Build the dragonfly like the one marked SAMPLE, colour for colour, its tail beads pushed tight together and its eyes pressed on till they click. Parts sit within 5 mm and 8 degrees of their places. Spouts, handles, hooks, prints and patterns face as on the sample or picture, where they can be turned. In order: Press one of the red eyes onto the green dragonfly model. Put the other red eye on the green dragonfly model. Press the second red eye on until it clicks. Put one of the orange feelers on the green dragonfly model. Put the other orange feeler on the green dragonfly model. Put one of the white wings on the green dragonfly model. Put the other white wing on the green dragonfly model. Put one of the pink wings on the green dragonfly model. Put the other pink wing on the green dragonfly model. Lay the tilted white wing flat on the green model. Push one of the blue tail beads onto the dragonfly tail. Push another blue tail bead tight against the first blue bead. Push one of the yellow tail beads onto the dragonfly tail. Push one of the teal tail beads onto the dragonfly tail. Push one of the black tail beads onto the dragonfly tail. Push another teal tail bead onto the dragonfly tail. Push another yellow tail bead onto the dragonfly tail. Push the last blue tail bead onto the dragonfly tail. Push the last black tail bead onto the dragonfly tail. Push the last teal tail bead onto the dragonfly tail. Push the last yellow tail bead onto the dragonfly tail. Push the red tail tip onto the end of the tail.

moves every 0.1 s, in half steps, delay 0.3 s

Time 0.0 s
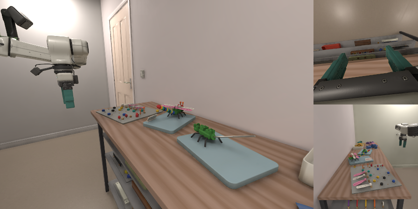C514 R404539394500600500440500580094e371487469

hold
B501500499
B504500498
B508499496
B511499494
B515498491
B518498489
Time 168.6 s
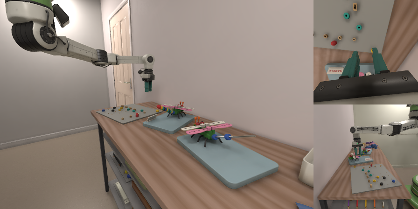C514 R485547519504600498545500589034e405487490

R550564493485494466500
R544562494485496468500
R530552496488496471500
R518540496493496479500
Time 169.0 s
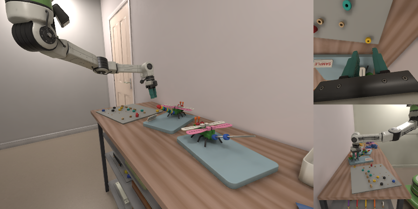C514 R495559517525596488542500591034e407500486

R508522499496498488500
hold
hold
hold
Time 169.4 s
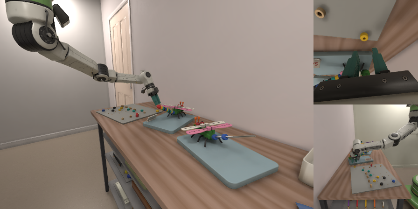C514 R500570516542589482539500592034e407508482

hold
hold
R498500500
hold
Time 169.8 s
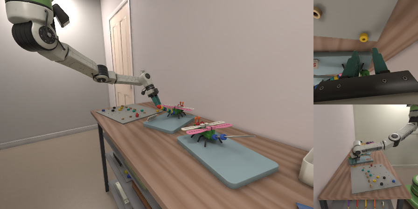C514 R500570517543588482539500592034e407508482

hold
hold
R498514500500500498500
R498528500
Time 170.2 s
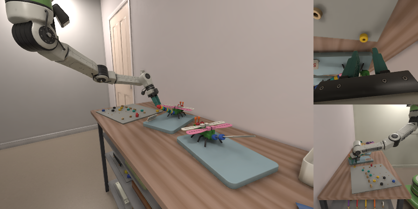C514 R500570517543588482539500592034e407508482

R500538498
R502536500
R500532500
R498524500
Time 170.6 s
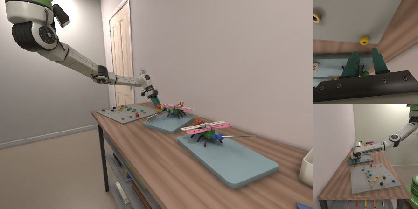C514 R500575517544588481539500592034e408510481

R500514498
R502506500
R500502500
hold
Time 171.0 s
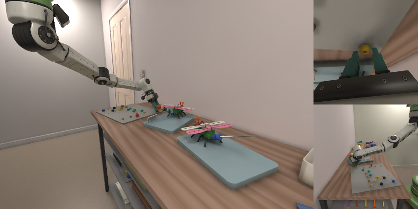C514 R500580517544588481539500592034e410512479

R498498500500500500492
R500498500
hold
hold
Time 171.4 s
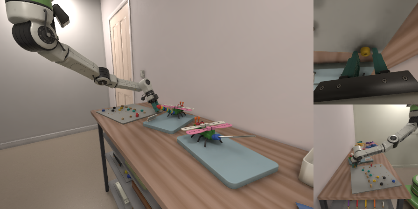C514 R500581517544588481539500592034e410512479

R500500500500500500492
hold
R500498500500500500492
hold
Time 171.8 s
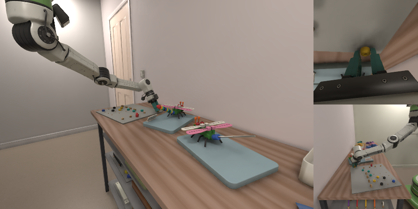C514 R500581517544588481539500592021e410512479

R500500500500500500492
hold
hold
R500480498e487490510
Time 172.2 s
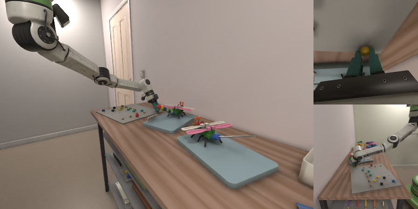C514 R500581517544588481539500592020e410512479

R498456498
R492428499
R488414498500500502500
R482418499503502508500
R475434497506502513500
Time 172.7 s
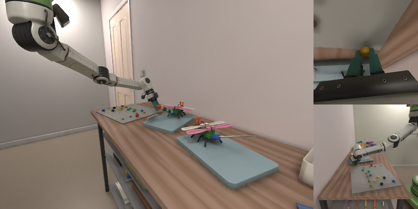C514 R499573517544588482539500592020e406509482

R473448498509504523500
R472458500512506531500e513442518
R472464500515506534500e520438515
R468462500515506534500
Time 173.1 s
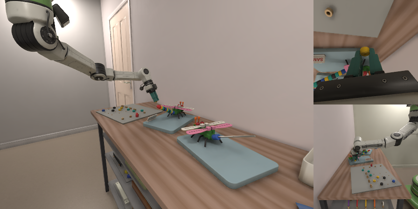C514 R495559516537592485540499592020e401502487

R466462501515506534500
R465464499515506532500
R470470500514504528500
R474476500511504523500
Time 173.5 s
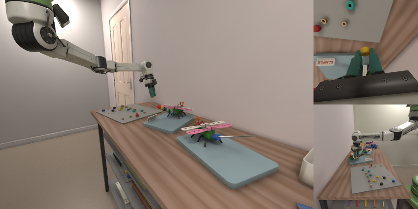C514 R489551517513599494544500590020e405490490

R486486500506502513500
hold
hold
hold
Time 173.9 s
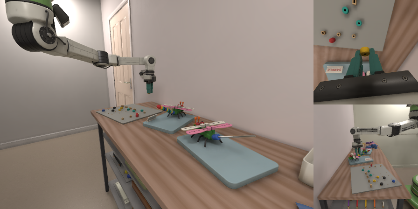C514 R483545517494600504547500588020e407484490

B500498498
B499491489
B497481477
B495472465
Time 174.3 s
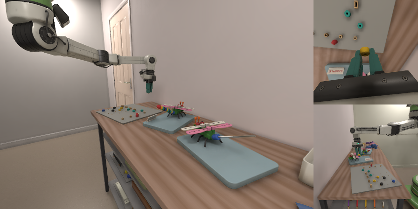C514 R483545516494600504547500588020e408483490

B493464455
B492456446
B490450438
B489447432
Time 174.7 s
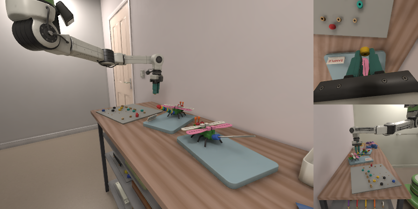C514 R504545495494600504554500584020e431484471

B488445430
B488444429
B489445431
B490448435
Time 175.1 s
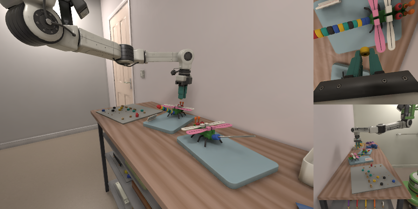C514 R545545439495600505570500572020e470483428

B491453440
B492459448
B494467458
B496476469
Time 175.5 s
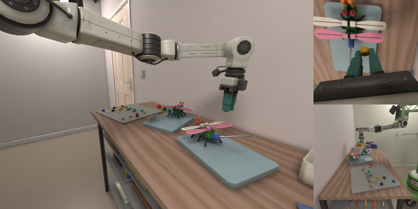C514 R577545364496600507584500554020e499483378

B498485481
B499494492
hold
hold
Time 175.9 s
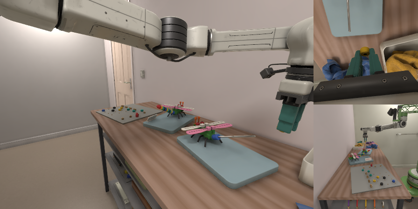C514 R586545332497600507589500546020e509483351

hold
hold
hold
R491502507509502505500
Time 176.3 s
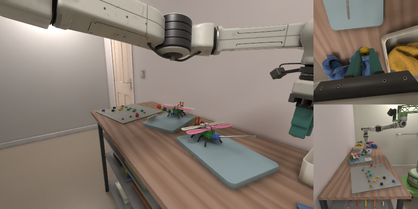C514 R586545329497600507589500545020e509483351

R482506517519502509500
R474510520526504513500
R471510524530506516500
R471510526532506516500
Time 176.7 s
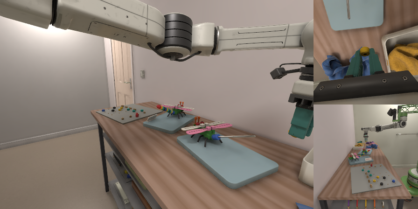C514 R585545331495599511590500544020e510483350

R471508524532504516500
R469508525532504514500
R471508522532504514500
R476506519528504512500
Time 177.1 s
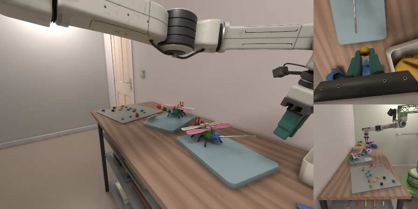C514 R578548337484592536591500541020e512481347

R482504515522504511500
R489502510
R496500503504500501500
hold
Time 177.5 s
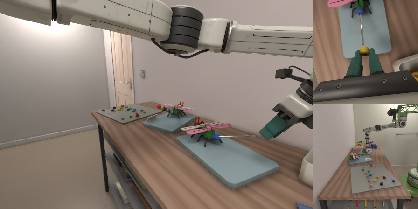C514 R573549341478581554593500538020e514481344

hold
hold
hold
R499500496
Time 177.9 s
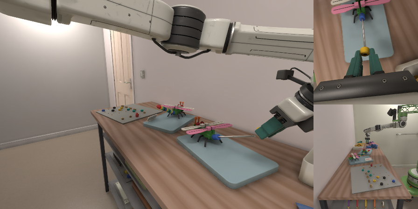C514 R573550341477580556593500538020e514481344

hold
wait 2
R500510500498500500500
R500520500e501504496
R498520502498500500500
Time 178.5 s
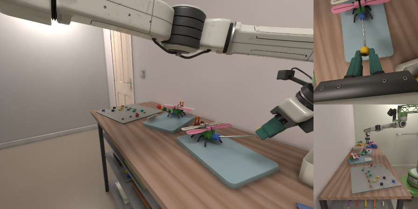C514 R573550341477580556593500538020e514481344

R497512506
R495508511
R495506509
R497504506
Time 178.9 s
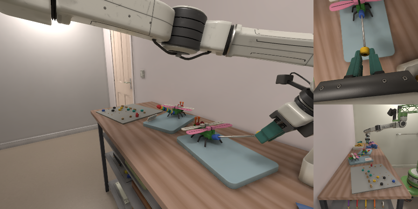C514 R572553342477580555593501538020e514482343

R497504508
R494506515
R491508519
R491510521
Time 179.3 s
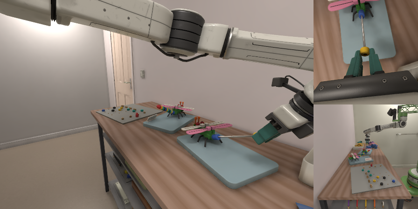C514 R572554343477580555593501538020e513483345

R491510519
R494506513
hold
R500498500
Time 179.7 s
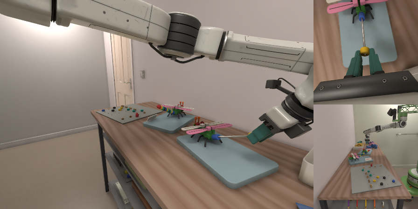C514 R570557347477580555593501538020e511484348

hold
R500498500500500500513
hold
hold
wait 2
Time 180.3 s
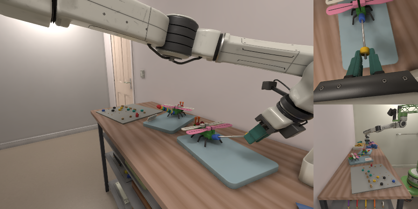C514 R570557348477580555593501538020e511484348

hold
hold
hold
hold
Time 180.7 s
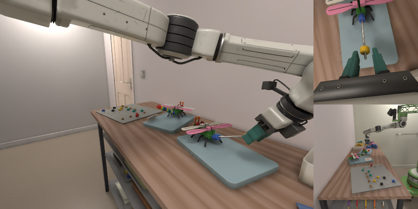C514 R570557348477580555593501538033e511484348

hold
hold
hold
hold
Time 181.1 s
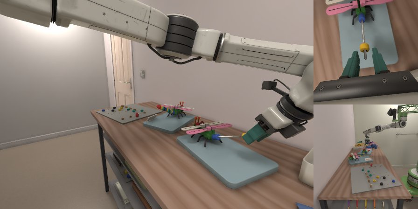C514 R570557348477580555593501538033e511484348

hold
hold
hold
hold
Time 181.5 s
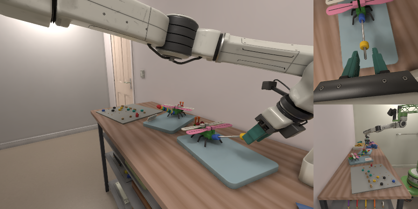C514 R570557348477580555593501538033e511484348

hold
hold
hold
hold
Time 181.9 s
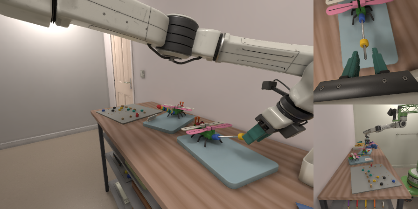C514 R570557348477580555593501538033e511484348

hold
hold
hold
hold
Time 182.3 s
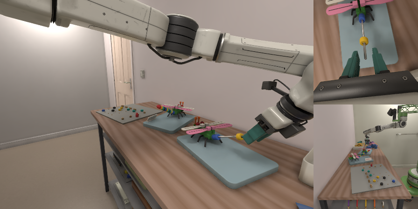C514 R570557348477580555593501538033e511484348

hold
hold
hold
hold
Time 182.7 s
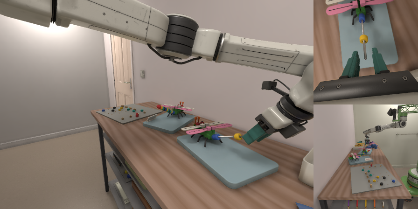C514 R570557348477580555593501538033e511484348

hold
hold
R500478500
R500456498
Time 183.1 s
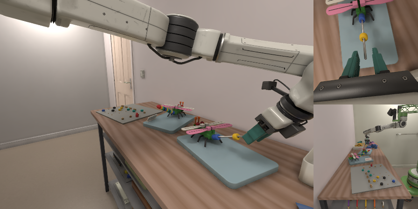C514 R570557348477580555593501538033e511484348

R502442498495502497500
R505440495489502495500
R508454497479502493500
R507476493470502488500e471490538
